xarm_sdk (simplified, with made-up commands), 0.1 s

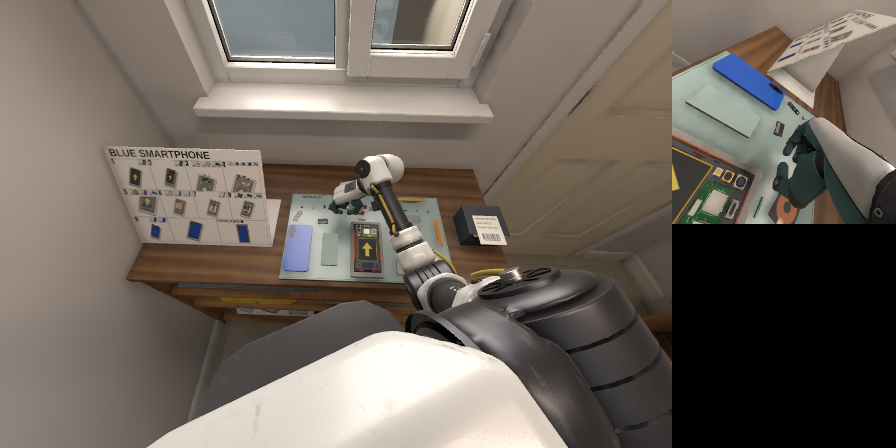R 470 -241 45, -2 -2 -100, 48 88 -2, 3, tips 17 34 106, 18 60 108, 7 44 73, -10 40 65, -21 39 59. Base. Camera 65 -31 708, 49 -21 -85, -39 -92 1
arm.set_servo_cartesian([470.5, -241.4, 45.1, -178.8, -0.3, 151.1])
arm.set_gripper_position(26)
arm.move_thumb(17.5, 34.0, 106.0)
arm.move_index(18.0, 60.2, 107.8)
arm.move_middle(6.6, 43.7, 73.3)
arm.move_ring(-10.0, 40.5, 65.1)
arm.move_little(-21.4, 39.0, 58.8)
base.move(0.0, 0.0, 0.0)

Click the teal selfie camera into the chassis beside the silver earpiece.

arm.set_servo_cartesian([514.4, -217.4, 43.9, -179.6, 0.0, 151.4])
arm.set_gripper_position(44)
arm.move_thumb(17.2, 32.4, 106.6)
arm.move_index(17.5, 61.2, 108.2)
arm.move_middle(6.6, 43.7, 73.8)
arm.move_ring(-10.0, 40.6, 65.6)
arm.move_little(-21.2, 39.1, 59.3)
